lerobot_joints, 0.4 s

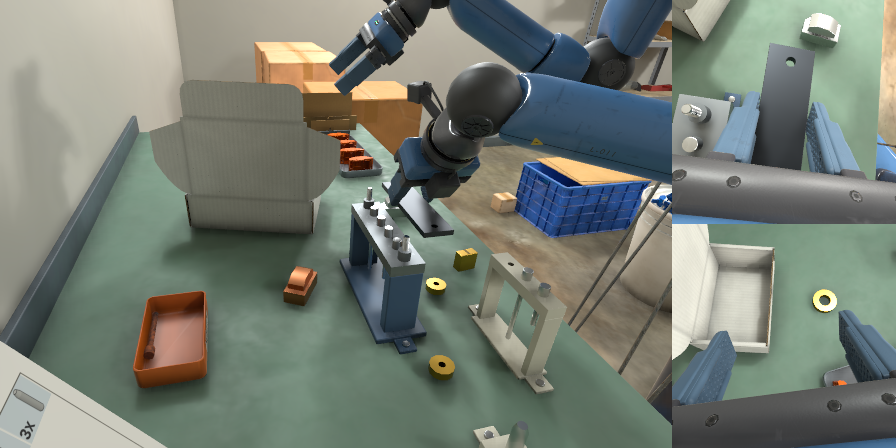R joints 11 6 112 4 -72 161, 608 -299 252, 72 -6 -69, 8 -98 17, 94. L joints -17 9 89 34 -78 118, 505 -47 126, 13 -62 -77, -98 -21 0, 44. Torso joints 830. Base. Camera 646 540 399, -4 -87 -49, -100 3 3
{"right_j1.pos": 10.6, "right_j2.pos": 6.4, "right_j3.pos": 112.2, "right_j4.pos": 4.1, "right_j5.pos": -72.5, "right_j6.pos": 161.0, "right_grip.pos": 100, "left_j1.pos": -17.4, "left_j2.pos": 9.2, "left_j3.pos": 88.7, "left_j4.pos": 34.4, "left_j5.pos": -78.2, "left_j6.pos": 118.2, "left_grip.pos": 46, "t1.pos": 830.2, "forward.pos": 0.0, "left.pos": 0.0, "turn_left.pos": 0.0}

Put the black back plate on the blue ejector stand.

{"right_j1.pos": 10.6, "right_j2.pos": 6.3, "right_j3.pos": 112.3, "right_j4.pos": 4.2, "right_j5.pos": -72.5, "right_j6.pos": 161.0, "right_grip.pos": 100, "left_j1.pos": -8.6, "left_j2.pos": 10.9, "left_j3.pos": 93.7, "left_j4.pos": 36.3, "left_j5.pos": -88.4, "left_j6.pos": 115.4, "left_grip.pos": 36, "t1.pos": 830.4, "forward.pos": 0.1, "left.pos": 0.0, "turn_left.pos": 0.0}
